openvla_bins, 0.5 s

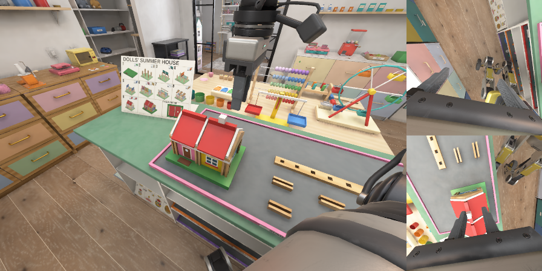R 83 -81 312, 0 74 67, -49 58 -65, 34. L -378 113 52, 0 74 67, 91 -28 32, 110. Base. Head -25 42. Camera 437, 0 -74 -67

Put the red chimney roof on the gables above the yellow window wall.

137 137 110 128 128 128 79 128 128 128 128 128 128 255 128 128 128 128 128
